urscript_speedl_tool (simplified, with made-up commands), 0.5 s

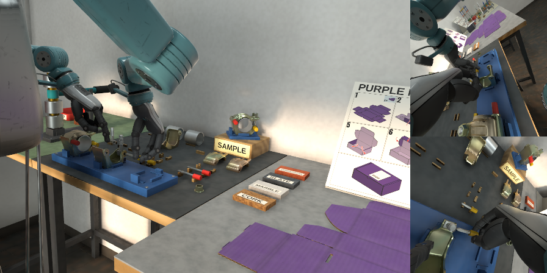R -156 284 852, -27 88 -38, 75 44 49, 3, tips 13 39 124, 22 61 126, 4 53 123. L -304 250 898, 0 100 0, -99 0 17, 0, tips 33 -78 94, 29 -110 121, 5 -40 64. Base. Camera 335, 1 25 97, 100 -6 0

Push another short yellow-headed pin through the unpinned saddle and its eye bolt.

right: speedl(in_tool([0.017, -0.009, 0.002, 0.00, 0.01, 0.08]), a=5)
right: rq_move(255)
right: set_thumb([0.000, 0.000, 0.000])
right: set_index([0.000, 0.000, 0.000])
right: set_middle([0.000, 0.000, 0.000])
left: speedl(in_tool([-0.002, -0.039, 0.091, 0.00, 0.00, 0.34]), a=5)
left: rq_move(255)
left: set_thumb([0.000, 0.000, 0.000])
left: set_index([0.000, 0.000, 0.000])
left: set_middle([0.000, 0.000, 0.000])
set_base([0.000, 0.000, 0.000])
